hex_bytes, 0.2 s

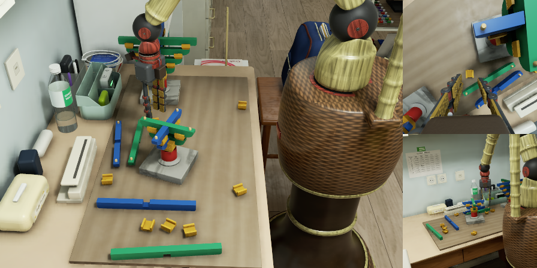R -152 828 1207, 1 100 -1, -54 -1 -84, 41. Camera 955, 0 61 79, 100 0 0

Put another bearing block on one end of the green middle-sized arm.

7E87F796B803801819AF9
